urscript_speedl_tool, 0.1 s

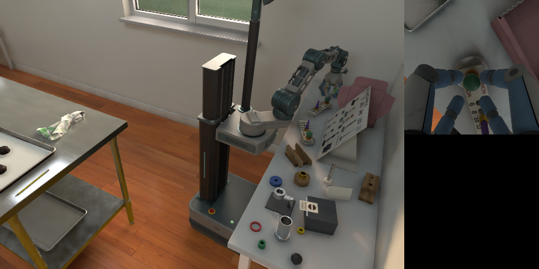R 815 922 1639, 4 100 2, -31 4 -95, 42, tips 0 -30 157, 30 0 157, 0 31 157, -31 0 158. Base. Camera 1017, 0 61 80, 100 0 0

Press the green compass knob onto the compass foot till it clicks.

speedl(in_tool([-0.013, 0.023, -0.119, 0.47, 0.38, -0.07]), a=5)
rq_move(187)
set_thumb([0.000, 0.000, 0.000])
set_index([0.000, 0.000, 0.000])
set_middle([0.000, 0.000, 0.000])
set_ring([0.000, 0.000, 0.000])
set_base([0.000, 0.000, 0.00])
